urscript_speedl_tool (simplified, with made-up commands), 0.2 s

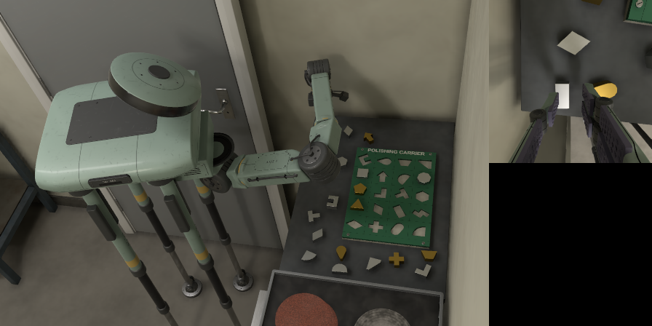R -6 1521 1388, 0 100 0, -13 0 -99, 32. Base. Camera 1578, -15 76 63, 98 19 0

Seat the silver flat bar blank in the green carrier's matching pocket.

speedl(in_tool([-0.036, -0.056, 0.041, 0.00, 0.00, -0.03]), a=5)
rq_move(186)
set_base([0.000, 0.000, 0.00])
